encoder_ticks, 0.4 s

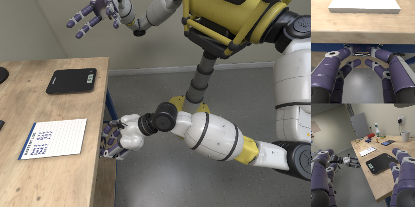R joints 15 43 8 136 74 -54 106, 661 -298 361, 72 69 -9, 63 -70 -33, 202, tips 29 -117 235, 29 116 235, -29 116 235, -29 -116 235. L joints 59 38 -66 103 -138 54 -56, 889 129 39, 67 -40 -63, -52 -86 0, 13, tips 30 20 235, 29 -19 235, -29 -19 234, -29 19 234. Torso joints 525. Camera 869 450 692, -38 -46 -80, -79 61 3
2214,2537,2143,3601,2888,1438,3256,202,29,-117,235,29,116,235,-29,116,235,-29,-116,235,2721,2483,1302,3224,473,2662,1406,13,30,20,235,29,-19,235,-29,-19,234,-29,19,234,525

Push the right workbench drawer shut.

2214,2537,2142,3600,2888,1438,3256,202,29,-117,235,29,116,235,-29,116,235,-29,-116,235,2713,2470,1307,3208,448,2638,1413,14,30,20,235,29,-21,235,-29,-19,235,-29,19,235,525
